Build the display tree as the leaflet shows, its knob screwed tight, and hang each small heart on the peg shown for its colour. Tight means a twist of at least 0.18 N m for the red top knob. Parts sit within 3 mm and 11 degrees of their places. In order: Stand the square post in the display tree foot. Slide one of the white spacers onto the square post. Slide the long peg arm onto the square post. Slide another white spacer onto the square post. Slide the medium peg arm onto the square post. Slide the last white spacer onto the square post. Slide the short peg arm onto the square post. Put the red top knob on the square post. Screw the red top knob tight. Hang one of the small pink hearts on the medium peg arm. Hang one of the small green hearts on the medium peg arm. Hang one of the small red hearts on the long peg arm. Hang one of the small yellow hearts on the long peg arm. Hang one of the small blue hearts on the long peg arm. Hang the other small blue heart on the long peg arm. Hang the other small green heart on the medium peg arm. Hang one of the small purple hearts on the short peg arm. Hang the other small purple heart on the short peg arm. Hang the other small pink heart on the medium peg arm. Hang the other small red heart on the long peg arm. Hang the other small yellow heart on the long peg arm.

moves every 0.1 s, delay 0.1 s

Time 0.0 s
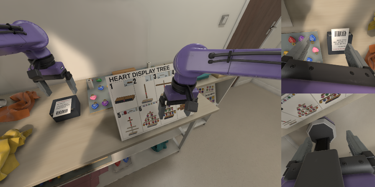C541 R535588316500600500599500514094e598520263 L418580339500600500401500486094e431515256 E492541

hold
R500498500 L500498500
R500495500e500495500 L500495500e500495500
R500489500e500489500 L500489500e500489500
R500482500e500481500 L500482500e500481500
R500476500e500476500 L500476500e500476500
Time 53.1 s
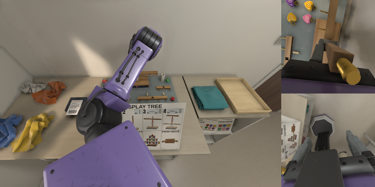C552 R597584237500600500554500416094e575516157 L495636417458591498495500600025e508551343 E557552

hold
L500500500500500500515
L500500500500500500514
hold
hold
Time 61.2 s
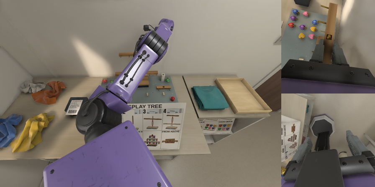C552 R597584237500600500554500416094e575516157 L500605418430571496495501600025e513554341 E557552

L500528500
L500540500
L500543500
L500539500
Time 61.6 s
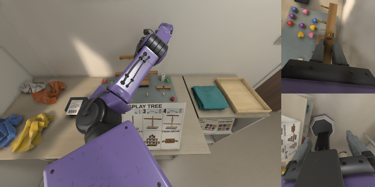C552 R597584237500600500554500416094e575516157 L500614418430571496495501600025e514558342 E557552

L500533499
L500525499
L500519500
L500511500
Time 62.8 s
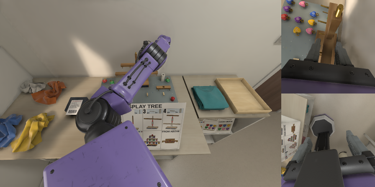C552 R597584237500600500554500416094e575516157 L500627417429571496495501600039e514565343 E557552

hold
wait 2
L500499500
L501497500
L509486498
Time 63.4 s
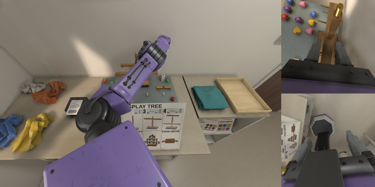C552 R597584237500600500554500416094e575516157 L500627417429571496495501600039e514565343 E557552

L520474495500502499500
L538470492497511494500
L551475490493522489500e518468478
L558488493490532485500
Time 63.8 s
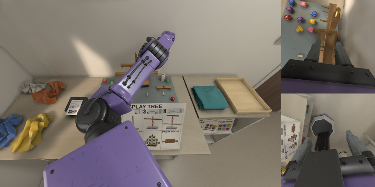C552 R597584237500600500554500416094e575516156 L510619415433575501506504600039e517558339 E557552

L558501498489539484500
L554516503491542484500
L552526506492545485500
L550536508495546486500
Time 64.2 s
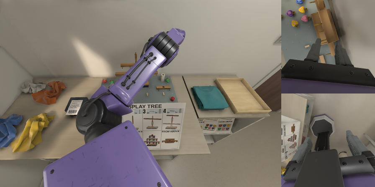C552 R597584237500600500554500416094e575516157 L529622416452586518551510585039e521551333 E557552

L548542509497546488500
L545551509500546490500
L541556509502543492500
L531557508503533494500
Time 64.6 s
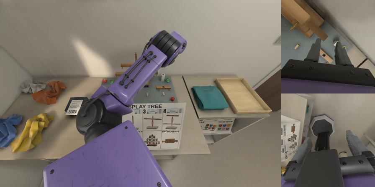C552 R597584237500600500554500416094e575516157 L544637419477591535588504548039e522551333 E557552

L521551506503521496500
L511535503502511498500
hold
hold
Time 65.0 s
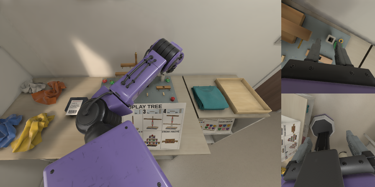C552 R597584236500600500554500416094e575516156 L550651420487591540595501530039e523558334 E557552

hold
L499500500
hold
hold
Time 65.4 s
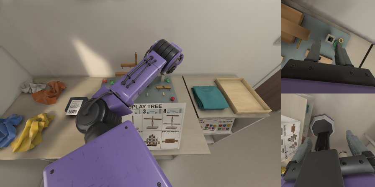C552 R597584237500600500554500416094e575516157 L550651420487591541595500530039e523558334 E557552

L499512505500511499505
L498524510500522499500
L497532511500524500500
L498531511500518500500
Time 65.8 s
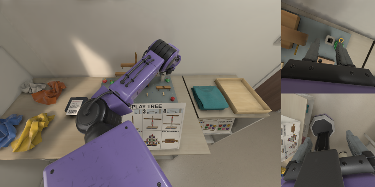C552 R597584237500600500554500416094e575516157 L549657422495591542599500513044e519560338 E557552

L499526508500510500500
L500521506
L500513502
hold
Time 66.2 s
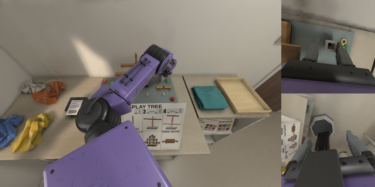C552 R597584237500600500554500416094e575516156 L549665424498591542600500504044e518567341 E557552

hold
hold
L500500500500500500460
L500500500500500500460
L500500500500500500460
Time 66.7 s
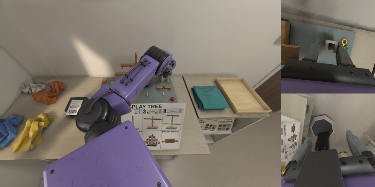C552 R597584237500600500554500416094e575516157 L549665424498591542600500504026e518567341 E557552

hold
hold
hold
L500488500e502491497
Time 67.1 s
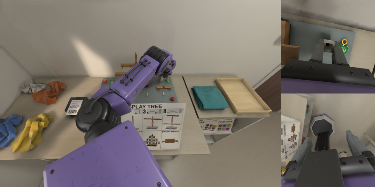C552 R597584237500600500554500416094e575516157 L549665424498591542600500504025e518567341 E557552

L499474500500499500500e501480496
L496456499499496499500e499466493
L492444498498491499500e495459492
L486436496496482498500e493457491
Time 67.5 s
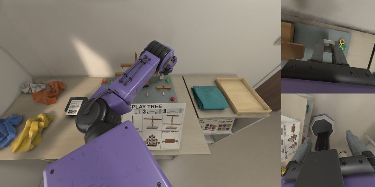C552 R597584237500600500554500416094e575516157 L548654424498591541600499508025e517557339 E557552

L482432495494475498500e492460490
L477432493493468497500
L474433492493465498500
L471434492494461499500
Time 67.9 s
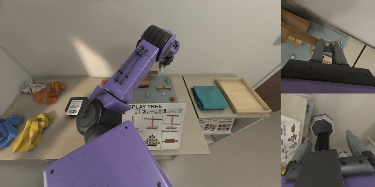C552 R597584237500600500554500416094e575516157 L542632422489594533592497539025e514545335 E557552

L468435492495459500500
L464436492496456501500
L460438492497454503500
L455441493498451505500
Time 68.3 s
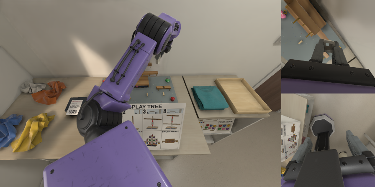C552 R597584237500600500554500416094e575516157 L530610420476595520563499577025e511538334 E557552

L451445493499450507500
L447453495501451508500
L445461497502455509500
L448473501502467508500
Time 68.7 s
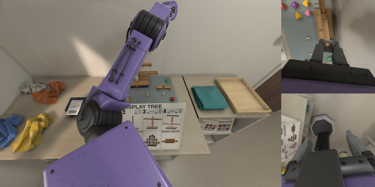C552 R597584237500600500554500416094e575516157 L514594418463593504513501599025e506538337 E557552

L455484504502480505500
L470493504501492503500
L484497502
hold
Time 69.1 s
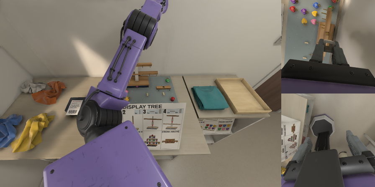C552 R597584236500600500554500416094e575516156 L502590419458591498496500600025e503538339 E557552

hold
hold
hold
L489500497
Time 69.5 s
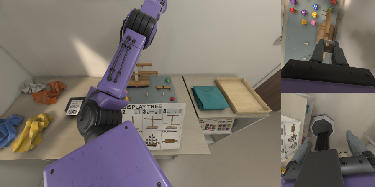C552 R597584237500600500554500416094e575516157 L502589419458591498496500600025e502538339 E557552

L479501495
L476503494e497486491
L481507495
L489512497
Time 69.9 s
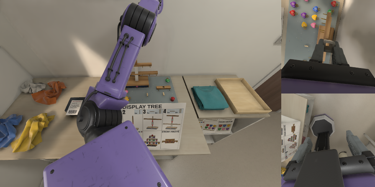C552 R597584237500600500554500416094e575516157 L496590418458591498496500600025e501534337 E557552

L496515499
L499517500
L500517500
L500512500
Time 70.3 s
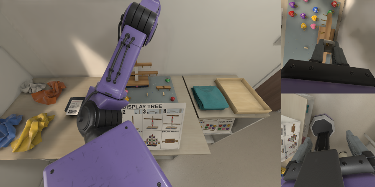C552 R597584236500600500554500416094e575516156 L494596417458591498496500600025e502534336 E557552

hold
hold
hold
L500517500
L500532499
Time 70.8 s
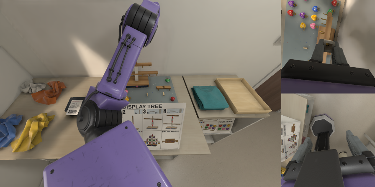C552 R597584237500600500554500416094e575516157 L494597417458591498496500600025e502535337 E557552

L500543499
L500541500
L500534500
L500526500
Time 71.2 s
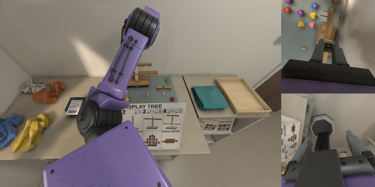C552 R597584237500600500554500416094e575516156 L494610417458591498496500600025e504539338 E557552

L500516500
hold
hold
hold
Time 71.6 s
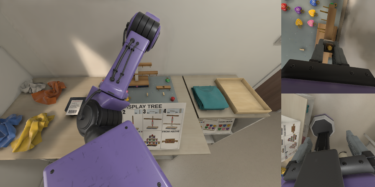C552 R597584237500600500554500416094e575516157 L495616417458591498496500600025e505540339 E557552

hold
L499500499500500500515
L499500499500500500514
hold
hold
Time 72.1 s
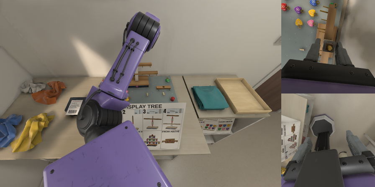C552 R597584237500600500554500416094e575516157 L494616417458591498496500600039e505540339 E557552

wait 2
L517492501
L535485501
L556488498500500495500
L567500492500500489500
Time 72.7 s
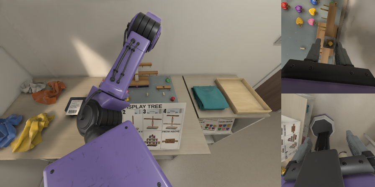C552 R597584237500600500554500416094e575516157 L501613417458591498496500600039e507542339 E557552

L569520486500500485500
L565537482501500484500
L559550480501500484500e518509494
L555556480501500485500e519513494
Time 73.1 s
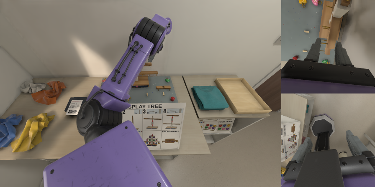C552 R597584237500600500554500416094e575516157 L523619413473596499496500600039e511544337 E557552

L551560480500500486500
L549562480500500486500
L544565481501500486500
L539566483501500487500
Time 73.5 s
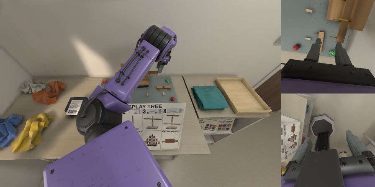C552 R597584237500600500554500416094e575516157 L540639406488599499496501600039e516551337 E557552

L530562486501500490500
L521554490501500493500
L511536495
L504519498
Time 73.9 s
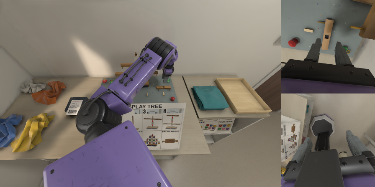C552 R597584237500600500554500416094e575516157 L550659401499600499496501600039e519561338 E557552

hold
hold
hold
hold
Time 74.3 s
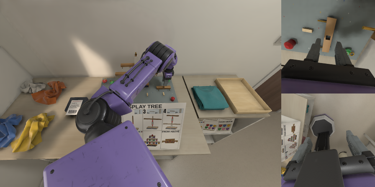C552 R597584237500600500554500416094e575516157 L551662401500600500496500600039e519561338 E557552

L500512500500500500503
L500524500
L499531499500499500500
L499530500
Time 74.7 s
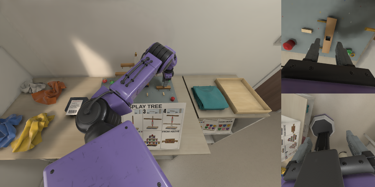C552 R597584237500600500554500416094e575516157 L551666401500600500496500600042e519566339 E557552

L500524500
L500519500
L500512500
hold
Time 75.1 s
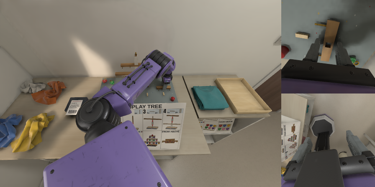C552 R597584237500600500554500416094e575516156 L551675401500600500495500600042e519572340 E557552

hold
hold
L500500500500500500460
L500499500500500500460
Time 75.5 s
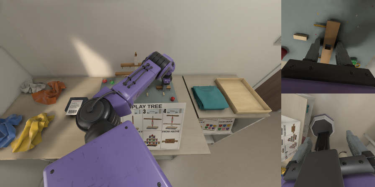C552 R597584237500600500554500416094e575516157 L550676401500600500495500600031e519572340 E557552

L500500500500500500469
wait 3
L500488500
L498474500e502476495
L493456500e500460495
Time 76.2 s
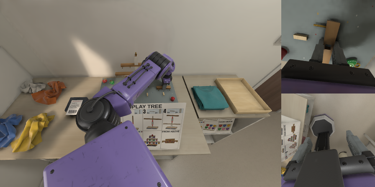C552 R597584237500600500554500416094e575516156 L550674401500600500495500600025e519570340 E557552

L486446498e496450493
L478439498e490444492
L471437498e485443490
L465437498e481445489
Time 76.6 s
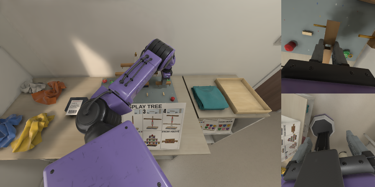C552 R597584237500600500554500416094e575516157 L546657401500600501495499600025e517552337 E557552

L462439498e478448488
L459441499e476453487
L458442499
L456443500
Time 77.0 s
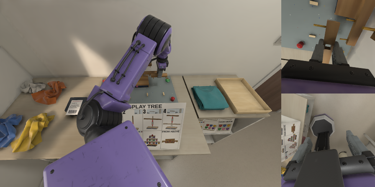C552 R597584237500600500554500416094e575516157 L533636401500600501495499600025e509535333 E557552

L455444501
L453445502
L453447504
L453449506
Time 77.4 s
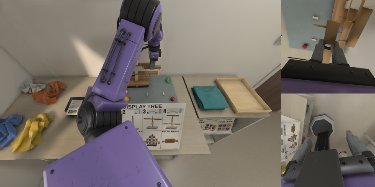C552 R597584237500600500554500416094e575516157 L519618401501600501495499600025e499523328 E557552

L454453509e474484493
L460461514e479492499
L467471517e484498505
L480484514
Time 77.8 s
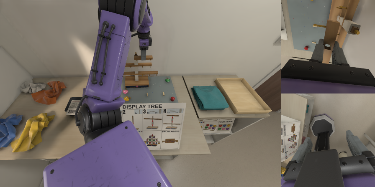C552 R597584237500600500554500416094e575516157 L504602405500600500495500600025e491519327 E557552

L490493508
hold
hold
hold
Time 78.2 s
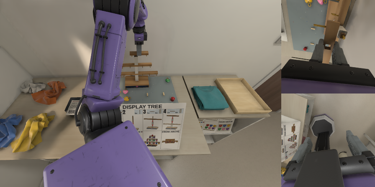C552 R597584236500600500554500416094e575516156 L500600407500600500495500600025e490520328 E557552

hold
L494500512
L488500523
L484502529
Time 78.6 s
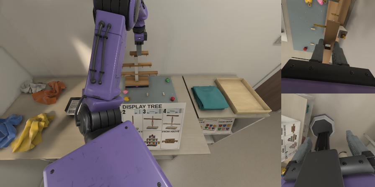C552 R597584237500600500554500416094e575516157 L499600409500600500495500600025e489522330 E557552

L486505526
L491509517
L496512509
L499515502
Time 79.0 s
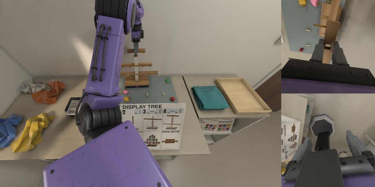C552 R597584236500600500554500416094e575516156 L495602416500600499495501600025e487527336 E557552

L500517500
L500518499
L500517500
L499512500
